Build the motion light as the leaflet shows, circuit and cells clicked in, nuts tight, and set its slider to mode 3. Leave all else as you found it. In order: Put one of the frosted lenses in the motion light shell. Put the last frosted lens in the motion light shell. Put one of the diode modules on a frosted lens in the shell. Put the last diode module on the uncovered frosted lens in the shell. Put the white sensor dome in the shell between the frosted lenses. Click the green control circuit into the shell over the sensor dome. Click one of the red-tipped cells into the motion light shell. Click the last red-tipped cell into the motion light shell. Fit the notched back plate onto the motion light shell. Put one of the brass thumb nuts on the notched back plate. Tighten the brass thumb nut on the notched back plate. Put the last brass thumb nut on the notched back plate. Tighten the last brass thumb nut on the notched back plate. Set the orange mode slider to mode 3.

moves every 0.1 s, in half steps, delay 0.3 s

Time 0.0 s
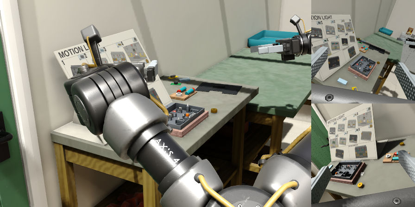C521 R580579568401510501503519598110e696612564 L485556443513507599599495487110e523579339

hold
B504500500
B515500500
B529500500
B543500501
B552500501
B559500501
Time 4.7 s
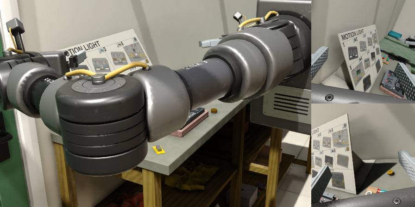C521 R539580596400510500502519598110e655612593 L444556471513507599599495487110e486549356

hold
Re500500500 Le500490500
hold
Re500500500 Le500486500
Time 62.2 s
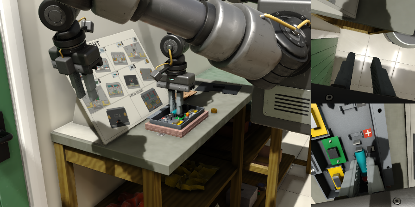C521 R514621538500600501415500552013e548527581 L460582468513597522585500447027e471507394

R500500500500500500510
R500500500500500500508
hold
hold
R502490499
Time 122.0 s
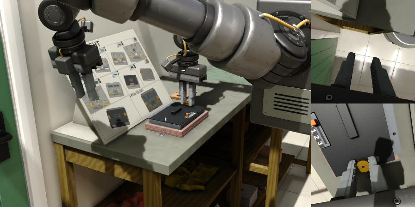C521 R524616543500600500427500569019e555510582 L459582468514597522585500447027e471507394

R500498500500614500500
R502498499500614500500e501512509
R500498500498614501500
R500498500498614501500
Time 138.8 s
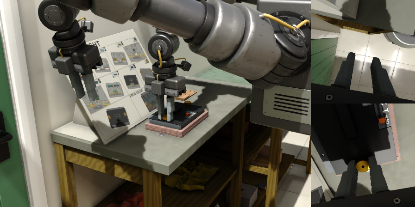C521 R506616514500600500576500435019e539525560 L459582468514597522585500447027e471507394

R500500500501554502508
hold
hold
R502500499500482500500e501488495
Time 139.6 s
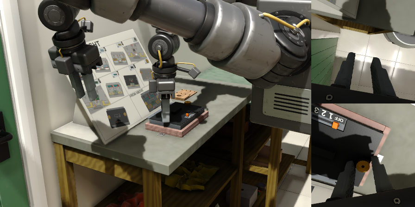C521 R506616514500600500509500400027e538526561 L459582468514597522585500447027e471507394

R500500500500388500500
R500498500502386499500
R500500500502386499500
R500500500500386500500e504474484
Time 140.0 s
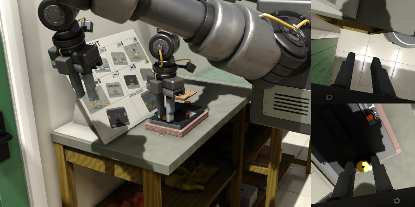C521 R506616514499600500574500432027e539521559 L459582468514597522585500447027e471507394

R500500500500386500500
R501498502500388500500
R501500502500386500500
R502500499500386500500e503486489
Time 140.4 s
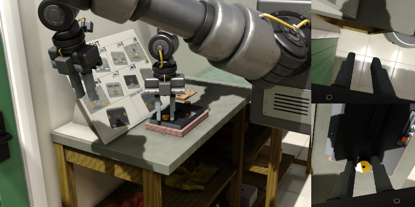C521 R505616514500600500600500508027e540516556 L459582468514597522585500447027e471507394

R502500499500386500500
R500500500500386500500e499500498
R501498502500386500500
R500498500500388500500e499502503
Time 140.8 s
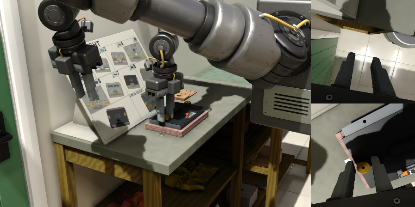C521 R505616514500600500562500579027e541512553 L459582468514597522585500447027e471507394

R500500500500386500500e500502500
R500500500500386500500e499506503
R501500502502386499500
R500500500500386500500e500500500
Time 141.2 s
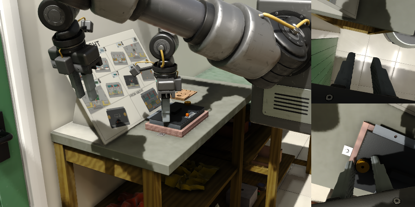C521 R506616514500600500485500599027e541511552 L459582468514597522585500447027e471507394

R500500500500386500500e500498500
R500500500500386500500e499504505
R500500500500386500500
R500500500500388500500e501500502
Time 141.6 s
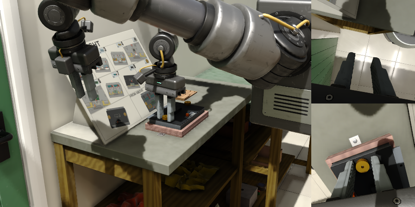C521 R506616514500600501423500564027e541511552 L459582468514597522585500447027e471507394

R500498500500386500500e502498499
R500498500500388500500e499502503
R501500502500386500500
R501500502500402500500
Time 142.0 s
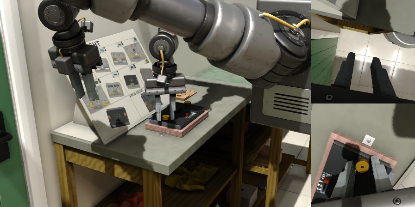C521 R505616514500600500403500477027e541511552 L459582468514597522585500447027e471507394

R502500499502444499500
R502500499502482499500
R500500500500498500500
hold
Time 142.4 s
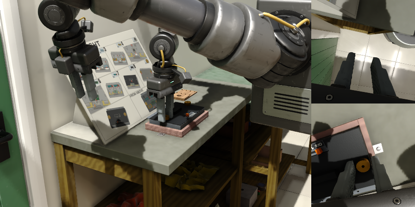C521 R506616514500600500446500416027e541509551 L459582468514597522585500447027e471507394

R500500500500500500488
hold
hold
hold
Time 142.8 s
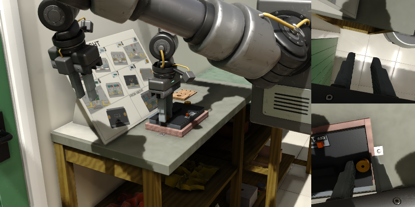C521 R505616514500600500453500411027e541509550 L459582468514597522585500447027e471507394

R500500500500518500500
R500500500500560500495
R500500500500596500500
R500500500500612500500
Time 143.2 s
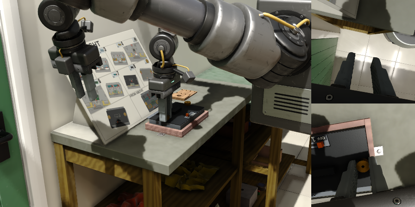C521 R506616514500600500454500411019e541509550 L459582468514597522585500447027e471507394

R500500500498614501500
R500500500498614501500
R500498500500614500500
R500498500501612502500
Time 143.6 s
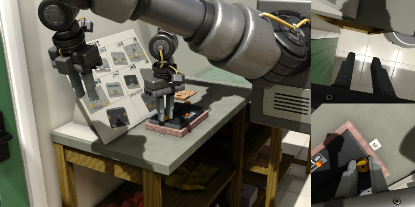C521 R505616514500600500413500451019e540513553 L459582468514597522585500447027e471507394

R500498500501612502500
R500500500501614502500
R500500500499614503500
R498498501499614503500
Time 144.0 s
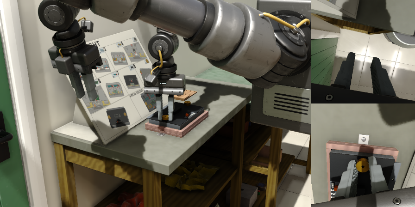C521 R506616514500600500405500530019e539518557 L459582468514597522585500447027e471507394

R498498501500614500500e499514505
R498500501500614500500e501496497
R498500501501612502500
R498500501501612502500e501498502
